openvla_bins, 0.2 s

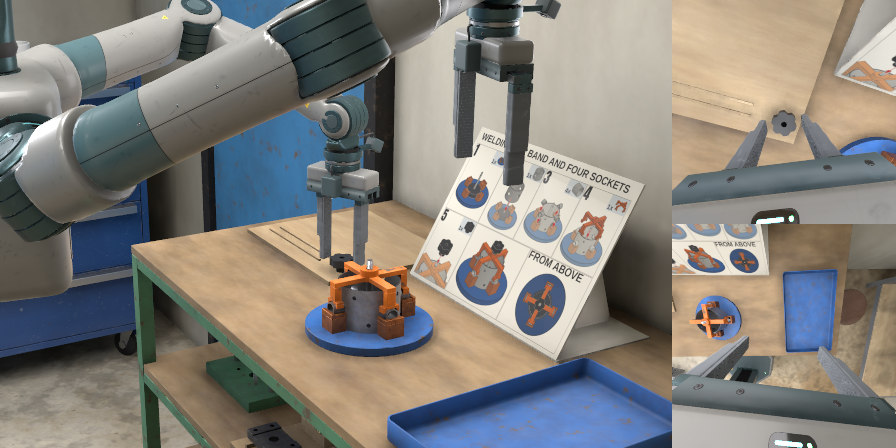R 197 -82 1460, 0 95 32, 35 30 -89, 128. L 11 57 2058, -1 95 31, 81 19 -55, 64. Camera 751, 0 -95 -32

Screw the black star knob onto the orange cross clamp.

128 128 128 128 128 128 255 128 129 129 128 128 128 127
